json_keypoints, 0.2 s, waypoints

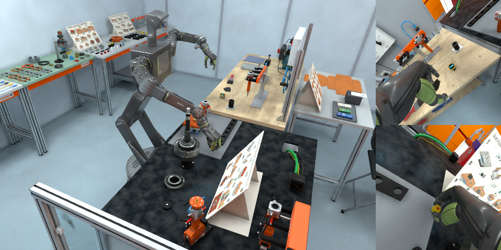R 618 -396 910, -1 -1 -100, 99 -12 -1, 14, tips 16 32 124, 24 62 125, 6 61 125, -9 41 57, -21 41 52. L 317 397 1067, 0 0 -100, -99 17 0, 34, tips 15 -13 124, 15 -80 125, 6 -43 74, -10 -40 66, -21 -39 60. Base. Camera 940 -1587 1834, -31 78 -54, 92 39 3
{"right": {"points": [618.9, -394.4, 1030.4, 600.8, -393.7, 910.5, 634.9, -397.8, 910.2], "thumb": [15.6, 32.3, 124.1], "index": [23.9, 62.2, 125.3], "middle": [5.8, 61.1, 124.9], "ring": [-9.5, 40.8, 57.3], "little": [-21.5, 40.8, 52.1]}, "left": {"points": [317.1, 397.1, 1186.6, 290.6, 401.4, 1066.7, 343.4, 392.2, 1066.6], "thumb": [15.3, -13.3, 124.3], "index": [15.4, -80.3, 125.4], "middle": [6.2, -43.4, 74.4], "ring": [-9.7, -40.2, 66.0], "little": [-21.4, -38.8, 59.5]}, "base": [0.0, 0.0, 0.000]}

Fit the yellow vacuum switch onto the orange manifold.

{"right": {"points": [596.3, -371.9, 1066.0, 585.5, -371.4, 946.0, 605.7, -373.1, 945.9], "thumb": [16.7, 44.2, 120.6], "index": [22.7, 55.6, 123.3], "middle": [5.9, 56.1, 123.0], "ring": [-10.5, 41.7, 56.4], "little": [-21.2, 40.9, 52.0]}, "left": {"points": [316.7, 397.2, 1186.7, 290.1, 401.5, 1066.7, 343.1, 392.3, 1066.7], "thumb": [15.8, -13.5, 124.3], "index": [16.0, -79.8, 124.8], "middle": [6.2, -43.6, 74.8], "ring": [-9.7, -40.3, 66.3], "little": [-21.2, -38.9, 59.4]}}
